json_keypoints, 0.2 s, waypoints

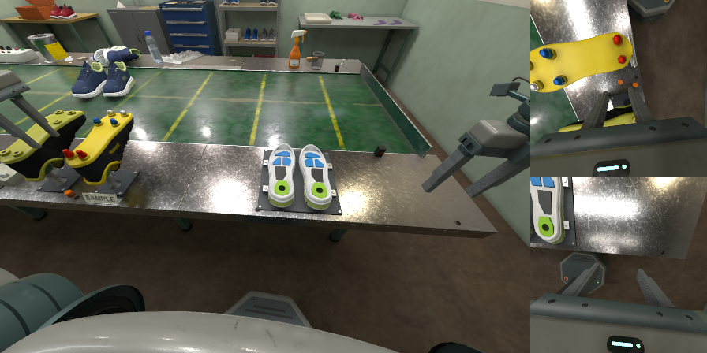R 440 -391 207, 0 0 -100, 0 -100 0, 88. L 466 733 214, 0 -2 -100, -100 4 0, 47. Base. Head 8 49. Camera 130 12 544, 64 9 -76, 14 -99 0
{"right": {"points": [440.4, -390.8, 327.0, 440.5, -337.0, 206.9, 440.4, -445.0, 207.1]}, "left": {"points": [465.4, 735.1, 333.7, 432.4, 734.5, 213.7, 498.9, 731.8, 213.8]}, "base": [0.0, 0.0, 0.000], "head": [0.140, 0.863]}

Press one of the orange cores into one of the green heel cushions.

{"right": {"points": [440.7, -392.3, 326.6, 440.6, -338.1, 206.7, 440.6, -446.1, 206.5]}, "left": {"points": [462.8, 753.7, 233.7, 429.6, 753.9, 113.7, 496.1, 752.0, 113.7]}, "base": [0.0, 0.1, 0.000], "head": [0.138, 0.862]}
